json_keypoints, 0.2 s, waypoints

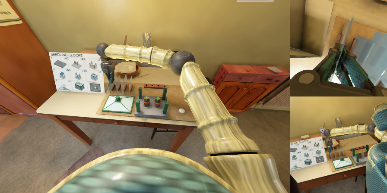R 740 336 853, 1 5 -100, 0 -100 -5, 3. Camera 130 8 1319, 69 6 -72, 9 -100 0
{"arm": {"points": [739.0, 330.9, 973.3, 739.8, 347.8, 853.9, 739.8, 325.1, 852.9]}}

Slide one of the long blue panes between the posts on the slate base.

{"arm": {"points": [739.3, 331.1, 989.0, 740.0, 346.4, 869.6, 740.1, 326.3, 868.7]}}
